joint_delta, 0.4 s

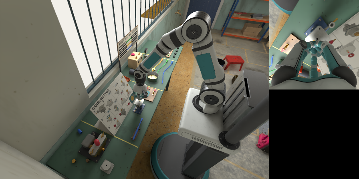R joints 3 24 125 0 32 6, 481 -21 123, -1 0 -100, 99 -16 -1, 3, tips 0 -9 147, 9 -3 147, 6 8 147, -6 8 147, -9 -2 147. Torso joints 774. Base. Camera 236 612 935, 28 -62 -73, -91 -40 -1

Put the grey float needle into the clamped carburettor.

R501521499500480499497t500508495i486504491m492490493r508488492l514504491 B500500500
